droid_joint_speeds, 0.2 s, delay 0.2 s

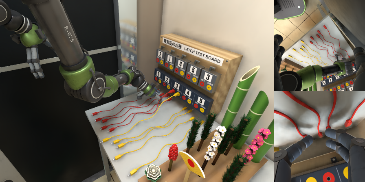R joints 28 7 69 -52 -74 -15, 476 -578 819, 44 -61 -66, 89 40 22, 22, tips 0 -20 146, 12 19 147, -12 19 146. L joints -60 -2 140 -25 -94 -144, 309 -91 1113, 8 -21 -97, 96 -26 14, 126, tips 0 75 145, 12 -74 147, -12 -74 147. Torso joints 727. Base. Camera -282 -404 1370, 83 -4 -56, -5 -100 0

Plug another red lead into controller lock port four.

[-0.06, 0.20, -0.46, -0.11, -0.13, 0.36, 0.82, 0.000, 0.000, 0.000, 0.000, 0.000, 0.000, 0.000, 0.000, 0.000, -0.01, 0.00, 0.01, -0.01, 0.00, 0.00, 0.00, 0.000, 0.000, 0.000, 0.000, 0.000, 0.000, 0.000, 0.000, 0.000, 0.000, 0.000, 0.000, 0.00]
